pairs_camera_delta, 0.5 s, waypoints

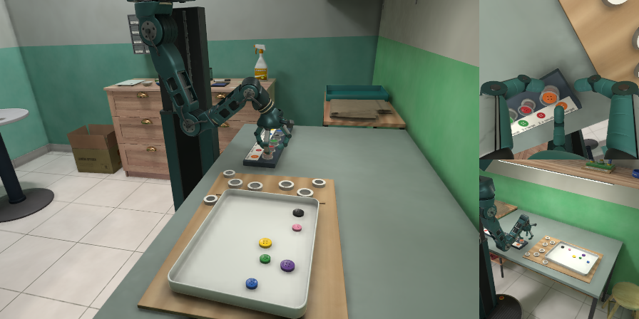R 115 -35 1138, 4 91 41, -98 12 -17, 53, tips 0 -34 139, 30 18 140, -30 17 140. Base. Camera 509, -4 -91 -41

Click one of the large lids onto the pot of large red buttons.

position x=+33 y=+78 z=-143 rotation rx=+0.0 ry=+0.0 rz=+0.1 grip=+1 thumb thumb_x=+0 thumb_y=-1 thumb_z=+1 index index_x=+1 index_y=+0 index_z=+0 middle middle_x=-1 middle_y=+0 middle_z=+0
